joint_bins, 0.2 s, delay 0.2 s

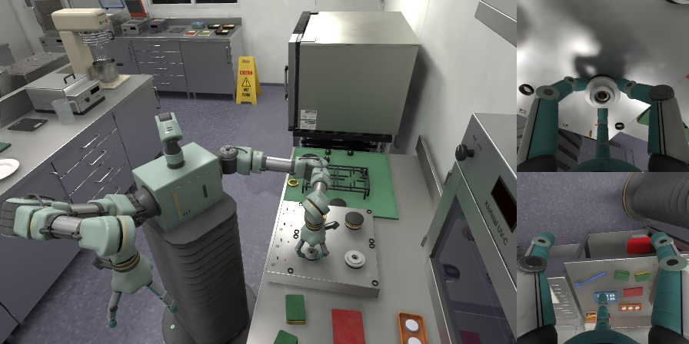R joints -22 134 39 97 -87 114 83, 416 -346 352, 0 0 -100, 0 100 0, 142, tips 0 -82 147, 71 41 147, -71 41 147. L joints 80 44 -74 104 -139 127 18, 489 235 90, -2 1 -100, 100 8 -2, 47, tips 0 31 145, 27 -17 146, -28 -16 145. Torso joints 395. Base. Camera 969 -428 1080, -60 53 -60, 68 73 -5

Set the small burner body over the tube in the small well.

128 128 128 128 128 128 128 255 128 128 128 128 128 128 128 128 128 132 128 128 128 129 131 127 93 128 133 129 133 125 129 123 125 129 128 128 128 128
